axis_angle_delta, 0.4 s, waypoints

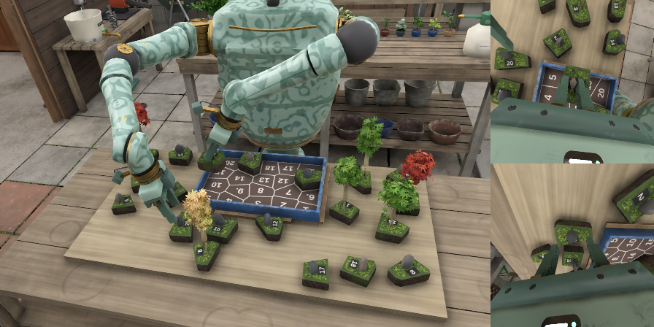R 578 -179 106, -8 25 -97, -96 -29 0, 52. L 399 -128 155, 1 -50 -87, -100 1 -1, 16. Base. Camera 1210 227 794, -75 -24 -62, -24 97 -9

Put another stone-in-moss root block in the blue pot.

right position: -0.3 0.8 -3.0; rotation: 0.73 0.04 -0.69 0.3
left position: 0.0 -0.1 -3.7; gripper: 0.0
base: 0.0 0.0 0.0
